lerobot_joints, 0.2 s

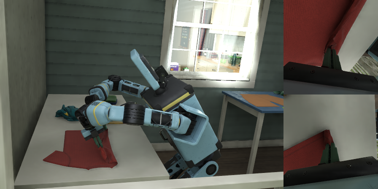R joints 138 36 -109 100 121 -90 158, 448 -178 838, -42 1 -91, -89 17 42, 3. L joints 143 22 -116 79 131 -92 149, 512 135 865, -43 -1 -90, -89 -18 42, 3. Torso joints 292. Base. Camera 665 1451 1514, -26 -93 -26, -97 25 8
{"right_j1.pos": 138.5, "right_j2.pos": 36.4, "right_j3.pos": -109.1, "right_j4.pos": 99.7, "right_j5.pos": 121.5, "right_j6.pos": -90.4, "right_j7.pos": 158.1, "right_grip.pos": 3, "left_j1.pos": 143.2, "left_j2.pos": 21.9, "left_j3.pos": -115.9, "left_j4.pos": 79.2, "left_j5.pos": 130.9, "left_j6.pos": -92.1, "left_j7.pos": 148.8, "left_grip.pos": 3, "t1.pos": 291.7, "forward.pos": 0.0, "left.pos": 0.0, "turn_left.pos": 0.0}

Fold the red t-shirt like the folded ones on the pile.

{"right_j1.pos": 138.2, "right_j2.pos": 35.9, "right_j3.pos": -109.2, "right_j4.pos": 98.6, "right_j5.pos": 121.7, "right_j6.pos": -91.1, "right_j7.pos": 157.7, "right_grip.pos": 1, "left_j1.pos": 142.8, "left_j2.pos": 21.2, "left_j3.pos": -116.1, "left_j4.pos": 78.0, "left_j5.pos": 130.8, "left_j6.pos": -92.8, "left_j7.pos": 148.5, "left_grip.pos": 0, "t1.pos": 291.7, "forward.pos": -0.2, "left.pos": 0.0, "turn_left.pos": 0.0}
